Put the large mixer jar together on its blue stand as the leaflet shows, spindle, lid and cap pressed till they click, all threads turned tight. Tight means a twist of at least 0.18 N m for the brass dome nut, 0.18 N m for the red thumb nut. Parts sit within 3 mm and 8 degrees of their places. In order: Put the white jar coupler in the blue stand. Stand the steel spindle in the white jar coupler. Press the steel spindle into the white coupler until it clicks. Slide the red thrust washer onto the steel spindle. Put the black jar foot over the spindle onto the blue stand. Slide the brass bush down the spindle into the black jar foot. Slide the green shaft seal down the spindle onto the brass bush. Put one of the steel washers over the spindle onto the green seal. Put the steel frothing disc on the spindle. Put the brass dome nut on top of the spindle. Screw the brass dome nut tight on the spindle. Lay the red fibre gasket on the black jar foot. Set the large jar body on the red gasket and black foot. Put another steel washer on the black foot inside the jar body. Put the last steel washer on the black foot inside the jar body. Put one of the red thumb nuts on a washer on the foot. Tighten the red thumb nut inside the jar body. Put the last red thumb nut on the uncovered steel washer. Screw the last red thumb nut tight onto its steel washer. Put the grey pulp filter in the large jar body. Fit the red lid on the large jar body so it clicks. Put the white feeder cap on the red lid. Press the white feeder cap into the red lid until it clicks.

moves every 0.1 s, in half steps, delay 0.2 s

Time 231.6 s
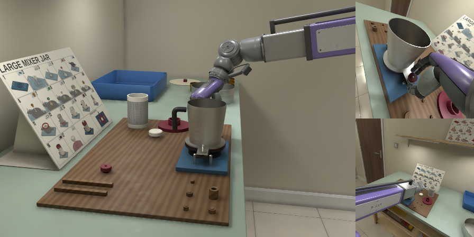C517 R525577498510598485415501447035t515523622i524573622m506573623r492531576l483531566e566523514

Rl500501502
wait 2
R500498500t500501500m501499500l500500501
Rt500505500i500497500m501495500
R500498500500502500500t500508500i500493500m500492500
Rt500504500i500491500m500496500
Rt500503500i500494500m500496500
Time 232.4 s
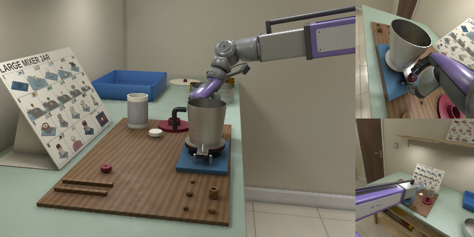C517 R525577498512598484417501444034t515523622i524573622m506572623r492532578l482532570e564524516

Rt501500500i499503500m500499500
Rt501507498i499501500m500496499r500499498l500500499
R503498501500506500500t502514496i499497499m499494498r500499496l501499497
R503500501500540500500t501512496l502499496
R504500500500578500500t501508497i499497499m500495498r500499496l502499496
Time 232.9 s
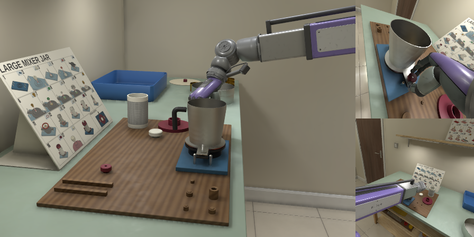C517 R525577498511598484417501445024t515528622i524568623m506567623r492532578l482532570e564523516

R506498499500598500500t501509497i499496499r500499496l502500496
R506500499503602501500t502512496i499495499m500494498r500499496l501499496
R505498498503598501500t502514496i499494499m500493498r500499496l501499496
R504498498501592502500t502514495i499493499m500493497r500499496l501499496
R502498499501590502500t502515495i499492499m500492497r500499496
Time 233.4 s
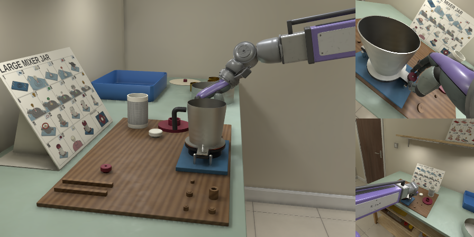C517 R526578498500598481400502510021t514530621i524567622m506565622r492530573l484531564e577523502

R501498497503590501500r500499496
R501498497503584501500t502510497i499495499m500494498
R500498500503550501500t501503499i500499499m500498499r500500501l500500501
R499498503500506500500t501500500i500501500m500501500
R499498503500458500500t501500500i500502500
